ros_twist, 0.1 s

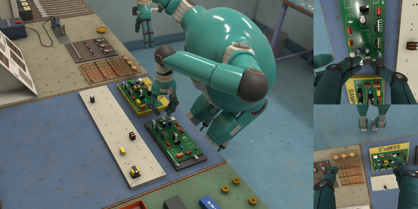R 362 -86 207, 0 0 -100, 0 100 0, 126, tips 0 -75 146, 12 74 147, -12 74 147. L 398 250 71, -3 0 -100, 100 -3 -3, 21, tips 0 20 146, 12 -18 147, -12 -18 146. Base. Camera 802 1104 834, -32 -72 -61, -93 37 5

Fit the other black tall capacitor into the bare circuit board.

right_twist: {linear: {x: 0.000, y: 0.000, z: 0.000}, angular: {x: 0.00, y: 0.00, z: 0.00}}
right_gripper: {position: 0.126}
right_thumb: {thumb_x: 0.000, thumb_y: 0.000, thumb_z: 0.000}
right_index: {index_x: 0.000, index_y: 0.000, index_z: 0.000}
right_middle: {middle_x: 0.000, middle_y: 0.000, middle_z: 0.000}
left_twist: {linear: {x: 0.210, y: -0.207, z: -0.003}, angular: {x: 0.01, y: 0.01, z: -0.90}}
left_gripper: {position: 0.020}
left_thumb: {thumb_x: 0.000, thumb_y: 0.000, thumb_z: 0.000}
left_index: {index_x: 0.000, index_y: 0.000, index_z: 0.000}
left_middle: {middle_x: 0.000, middle_y: 0.000, middle_z: 0.000}
cmd_vel: {linear: {x: 0.000, y: 0.000}, angular: {z: 0.00}}
